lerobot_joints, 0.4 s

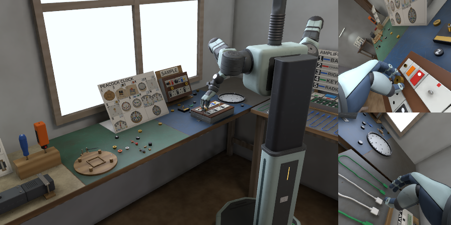R joints 132 41 -30 113 -32 12 -63, 416 -409 115, 1 0 -100, 98 20 1, 25, tips 13 21 104, 20 58 106, 5 58 105, -8 34 56. L joints 100 -10 31 81 68 -30 100, 434 164 68, -1 0 -100, 36 -93 0, 15, tips 13 -25 104, 21 -53 105, 5 -53 105, -8 -34 51. Torso joints 814. Base. Camera -1131 944 800, 87 -30 -40, -33 -94 -2
{"right_j1.pos": 131.8, "right_j2.pos": 41.4, "right_j3.pos": -29.6, "right_j4.pos": 113.2, "right_j5.pos": -32.1, "right_j6.pos": 12.1, "right_j7.pos": -62.6, "right_grip.pos": 31, "right_thumb_x.pos": 13.2, "right_thumb_y.pos": 20.7, "right_thumb_z.pos": 104.2, "right_index_x.pos": 20.0, "right_index_y.pos": 57.8, "right_index_z.pos": 105.8, "right_middle_x.pos": 4.9, "right_middle_y.pos": 58.2, "right_middle_z.pos": 105.2, "right_ring_x.pos": -8.2, "right_ring_y.pos": 33.9, "right_ring_z.pos": 55.7, "left_j1.pos": 100.2, "left_j2.pos": -10.1, "left_j3.pos": 30.8, "left_j4.pos": 81.1, "left_j5.pos": 68.4, "left_j6.pos": -30.3, "left_j7.pos": 100.2, "left_grip.pos": 18, "left_thumb_x.pos": 13.1, "left_thumb_y.pos": -25.3, "left_thumb_z.pos": 104.0, "left_index_x.pos": 20.6, "left_index_y.pos": -52.8, "left_index_z.pos": 105.5, "left_middle_x.pos": 5.0, "left_middle_y.pos": -52.9, "left_middle_z.pos": 104.8, "left_ring_x.pos": -8.3, "left_ring_y.pos": -33.6, "left_ring_z.pos": 51.3, "t1.pos": 813.8, "forward.pos": 0.0, "left.pos": 0.0, "turn_left.pos": 0.0}

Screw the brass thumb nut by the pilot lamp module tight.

{"right_j1.pos": 131.7, "right_j2.pos": 41.3, "right_j3.pos": -29.5, "right_j4.pos": 113.3, "right_j5.pos": -32.0, "right_j6.pos": 12.3, "right_j7.pos": -62.5, "right_grip.pos": 31, "right_thumb_x.pos": 13.0, "right_thumb_y.pos": 20.6, "right_thumb_z.pos": 104.2, "right_index_x.pos": 20.0, "right_index_y.pos": 57.7, "right_index_z.pos": 105.9, "right_middle_x.pos": 5.1, "right_middle_y.pos": 57.9, "right_middle_z.pos": 105.4, "right_ring_x.pos": -8.1, "right_ring_y.pos": 33.9, "right_ring_z.pos": 55.8, "left_j1.pos": 107.6, "left_j2.pos": -12.0, "left_j3.pos": 26.6, "left_j4.pos": 107.3, "left_j5.pos": 57.8, "left_j6.pos": 6.0, "left_j7.pos": 79.6, "left_grip.pos": 1, "left_thumb_x.pos": 14.6, "left_thumb_y.pos": -45.3, "left_thumb_z.pos": 96.4, "left_index_x.pos": 17.8, "left_index_y.pos": -40.6, "left_index_z.pos": 101.5, "left_middle_x.pos": 4.6, "left_middle_y.pos": -43.0, "left_middle_z.pos": 100.3, "left_ring_x.pos": -8.3, "left_ring_y.pos": -34.5, "left_ring_z.pos": 48.4, "t1.pos": 814.1, "forward.pos": 0.0, "left.pos": -0.2, "turn_left.pos": 0.0}
